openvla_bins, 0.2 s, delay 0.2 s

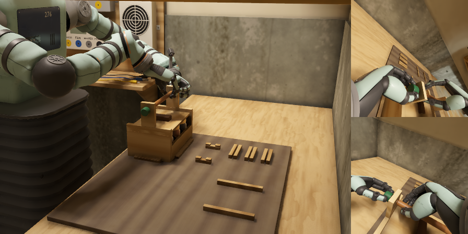R -20 -72 1139, 16 72 68, 93 12 -34, 8, tips 13 28 104, 20 49 106, 5 49 105. L 0 -87 1191, -34 31 -89, -85 -50 15, 14, tips 12 -26 105, 20 -52 106, 5 -53 105. Base. Camera 1272, 0 -94 -33

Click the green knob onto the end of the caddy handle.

128 128 128 128 128 128 0 128 127 129 128 128 128 128 128 128 128 128 128 128 128 128 1 128 129 128 128 127 128 128 128 128 128 128 128
